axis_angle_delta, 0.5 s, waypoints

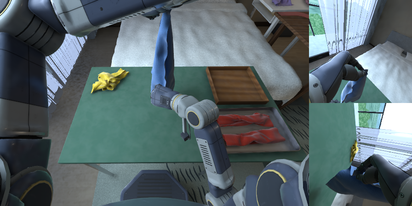R 427 -31 991, 82 -7 -57, 9 100 0, 0, tips 15 38 125, 25 48 125, 6 52 127, -10 43 56, -22 42 51. L 528 -31 1277, 68 -36 -64, -47 -88 0, 0, tips 17 -38 125, 17 -51 126, 6 -45 62, -10 -43 56, -22 -42 51. Base. Head 0 57. Camera 71 0 1452, 56 0 -83, 0 -100 0

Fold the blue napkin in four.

right position: -1.3 -1.5 1.7; rotation: 0.57 0.79 0.23 10.5; gripper: 0.0; thumb: 0.4 3.0 -1.4; index: -0.6 -1.3 -0.6; middle: -0.2 -1.6 -0.9; ring: 0.0 0.0 0.0; little: 0.1 -0.1 0.0
left position: 1.4 -0.6 -1.0; rotation: 0.60 0.60 -0.52 2.0; thumb: 0.1 -2.6 -1.1; index: 0.5 2.4 -1.2; middle: 0.0 0.1 0.0; ring: 0.0 0.0 0.0; little: 0.0 0.0 0.0
